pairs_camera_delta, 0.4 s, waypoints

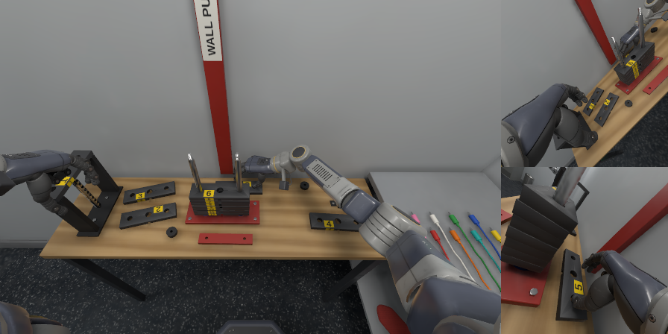R -13 53 800, -34 57 75, -90 -42 -9, 61, tips 17 13 125, 24 88 126, 6 88 126, -10 41 66, -21 39 59. L -365 55 448, 0 67 74, -26 72 -65, 63, tips 15 -7 124, 24 -85 126, 6 -85 126, -10 -41 66, -21 -39 59. Base. Head 0 48. Camera 1422, 0 -67 -74

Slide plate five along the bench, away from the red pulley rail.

R: position x=+38 y=+1 z=+1 rotation rx=+0.0 ry=+0.2 rz=-0.1 grip=+19 thumb thumb_x=-3 thumb_y=-19 thumb_z=-2 index index_x=+0 index_y=+0 index_z=+0 middle middle_x=+0 middle_y=+0 middle_z=+0 ring ring_x=+0 ring_y=+0 ring_z=+0 little little_x=+0 little_y=+0 little_z=+0 | L: position x=+0 y=+0 z=+0 grip=-1 thumb thumb_x=+0 thumb_y=+0 thumb_z=+0 index index_x=+0 index_y=+0 index_z=+0 middle middle_x=+0 middle_y=-1 middle_z=+0 ring ring_x=+0 ring_y=+0 ring_z=-1 little little_x=+0 little_y=+0 little_z=+0 | base forward=+0 left=+0 turn_left=+0.0 | head pan=+0.1 tilt=+0.0
